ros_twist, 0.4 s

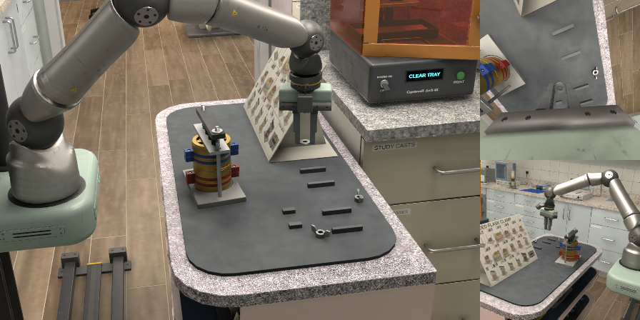R 610 -26 152, 1 0 -100, 97 -26 1, 22. Base. Camera 283 -1300 741, 13 89 -44, 99 -15 -3

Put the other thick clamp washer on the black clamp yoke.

twist: {linear: {x: -0.191, y: 0.133, z: 0.069}, angular: {x: 0.00, y: 0.00, z: 0.00}}
gripper: {position: 0.014}
cmd_vel: {linear: {x: 0.000, y: 0.000}, angular: {z: 0.000}}
